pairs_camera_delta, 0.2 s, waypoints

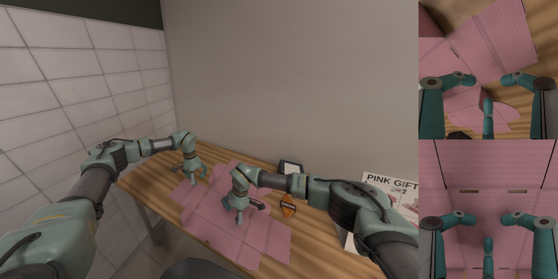R 119 328 624, 0 85 53, -86 27 -43, 47, tips 0 -32 133, 27 16 133, -27 16 133. L -67 210 719, 14 88 45, -86 -11 50, 46, tips 0 31 132, 27 -16 133, -27 -16 133. Base. Camera 1426, 0 -85 -53

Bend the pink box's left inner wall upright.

R: position x=-8 y=+5 z=-8 rotation rx=-0.3 ry=-0.1 rz=+0.1 grip=-1 thumb thumb_x=+0 thumb_y=+0 thumb_z=+1 index index_x=+0 index_y=+0 index_z=+0 middle middle_x=+0 middle_y=+0 middle_z=+0 | L: position x=-64 y=+7 z=+12 rotation rx=+0.4 ry=-0.5 rz=+0.8 grip=+1 thumb thumb_x=+0 thumb_y=+0 thumb_z=+0 index index_x=+0 index_y=+0 index_z=+0 middle middle_x=+0 middle_y=+0 middle_z=+0 | base forward=+0 left=+0 turn_left=+0.0
